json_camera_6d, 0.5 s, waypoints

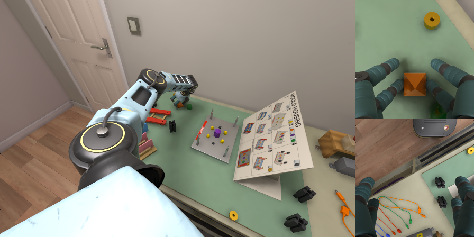R 366 271 163, 0 71 71, -56 -59 58, 112, tips 19 -66 131, 19 66 131, -19 66 131, -19 -66 131. L 5 -109 912, -26 31 92, 86 -37 36, 43, tips 19 30 131, 19 -29 131, -19 -24 132, -19 25 131. Base. Head 56 45. Camera 608, 0 -71 -71
{"right": {"position": [0.366, 0.271, 0.163], "rotation": [-0.827, 0.398, -0.397, -0.562, -0.585, 0.584], "gripper": 0.112, "thumb": [0.019, -0.066, 0.131], "index": [0.019, 0.066, 0.131], "middle": [-0.019, 0.066, 0.131], "ring": [-0.019, -0.066, 0.131]}, "left": {"position": [0.005, -0.109, 0.912], "rotation": [-0.449, -0.877, 0.170, 0.856, -0.367, 0.365], "gripper": 0.043, "thumb": [0.019, 0.030, 0.131], "index": [0.019, -0.029, 0.131], "middle": [-0.019, -0.024, 0.132], "ring": [-0.019, 0.025, 0.131]}, "base": [0.000, 0.000, 0.000], "head": [0.974, 0.786]}

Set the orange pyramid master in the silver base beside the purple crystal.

{"right": {"position": [0.366, 0.270, 0.163], "rotation": [-0.827, 0.398, -0.397, -0.562, -0.586, 0.583], "gripper": 0.112, "thumb": [0.019, -0.066, 0.131], "index": [0.019, 0.066, 0.131], "middle": [-0.019, 0.066, 0.131], "ring": [-0.019, -0.066, 0.131]}, "left": {"position": [0.009, -0.118, 0.891], "rotation": [-0.405, -0.895, 0.185, 0.881, -0.329, 0.339], "gripper": 0.044, "thumb": [0.019, 0.030, 0.131], "index": [0.019, -0.030, 0.131], "middle": [-0.019, -0.012, 0.129], "ring": [-0.019, 0.013, 0.129]}, "base": [0.000, 0.000, 0.000], "head": [0.974, 0.786]}
